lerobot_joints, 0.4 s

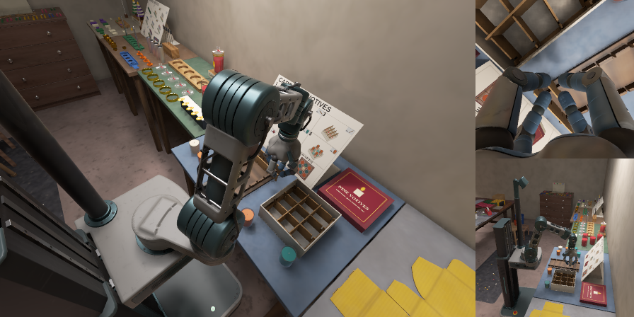R joints 64 -74 12 112 -1 57 -84, 470 -84 112, -1 1 -100, -9 100 1, 22, tips 0 -21 157, 20 0 158, 0 21 158, -21 0 157. Torso joints 542. Base. Camera 18 -337 694, 48 49 -73, 74 -67 4
{"j1.pos": 63.8, "j2.pos": -74.3, "j3.pos": 11.6, "j4.pos": 112.3, "j5.pos": -0.7, "j6.pos": 56.7, "j7.pos": -84.0, "grip.pos": 14, "thumb_x.pos": 0.0, "thumb_y.pos": -20.5, "thumb_z.pos": 157.3, "index_x.pos": 20.4, "index_y.pos": 0.0, "index_z.pos": 157.5, "middle_x.pos": 0.0, "middle_y.pos": 20.8, "middle_z.pos": 157.7, "ring_x.pos": -20.7, "ring_y.pos": 0.0, "ring_z.pos": 157.4, "t1.pos": 541.7, "forward.pos": 0.0, "left.pos": 0.0, "turn_left.pos": 0.0}

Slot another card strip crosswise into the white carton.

{"j1.pos": 63.5, "j2.pos": -80.0, "j3.pos": 15.2, "j4.pos": 107.3, "j5.pos": 0.2, "j6.pos": 57.6, "j7.pos": -95.8, "grip.pos": 14, "thumb_x.pos": 0.0, "thumb_y.pos": -20.5, "thumb_z.pos": 157.3, "index_x.pos": 20.3, "index_y.pos": 0.0, "index_z.pos": 157.6, "middle_x.pos": 0.0, "middle_y.pos": 20.7, "middle_z.pos": 157.8, "ring_x.pos": -21.0, "ring_y.pos": 0.0, "ring_z.pos": 157.6, "t1.pos": 541.5, "forward.pos": 0.1, "left.pos": 0.0, "turn_left.pos": 0.0}
